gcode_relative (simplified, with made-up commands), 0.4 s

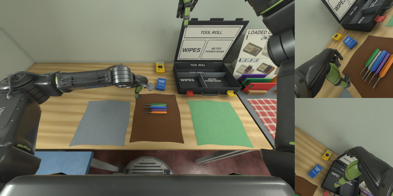R 599 -138 371, 0 0 -100, 100 0 0, 96, tips 15 -12 123, 21 106 124, 4 106 125, -13 107 122, -28 104 102. L 475 29 70, 3 -2 -100, -91 42 -4, 36, tips 16 -12 112, 16 -84 115, 6 -43 81, -10 -40 66, -21 -39 59. Base. Head 0 52. Camera 98 0 504, 61 0 -79, 0 -100 0

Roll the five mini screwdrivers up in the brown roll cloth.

T2 G91 G1 X0.0 Y0.0 Z0.0 A0.0 B0.0 C0.0 S96.0
T2 M100 (thumb) -0.6 17.4 4.4
T2 M100 (index) 6.1 -13.8 3.3
T2 M100 (middle) 1.3 -51.2 27.8
